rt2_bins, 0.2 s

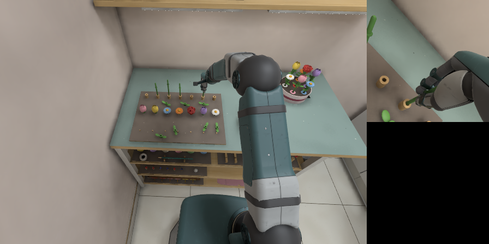R 722 168 92, 0 0 -100, 97 22 0, 0, tips 15 40 125, 24 54 126, 6 55 126. Camera 11 183 790, 56 8 -82, 14 -99 0

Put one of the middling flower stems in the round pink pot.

0 128 128 128 128 128 128 255 128 128 127 128 129 128 128 130 127
